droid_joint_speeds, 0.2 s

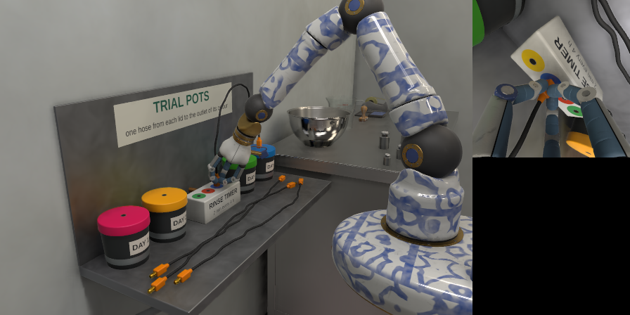R joints 32 30 30 115 -56 13 -68, 595 -48 89, 51 -1 -86, -33 92 -20, 3, tips 0 -13 145, 1 1 140, -11 8 145. Torso joints 534. Base. Camera 1 855 484, 49 -82 -29, -86 -51 -2

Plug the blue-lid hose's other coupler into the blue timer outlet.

[-0.11, 0.04, -0.13, -0.01, -0.08, -0.07, 0.10, 0.87, 0.000, 0.000, 0.000, -0.010, -0.004, -0.013, 0.008, 0.011, -0.001, -0.001, 0.000, 0.000, 0.00]
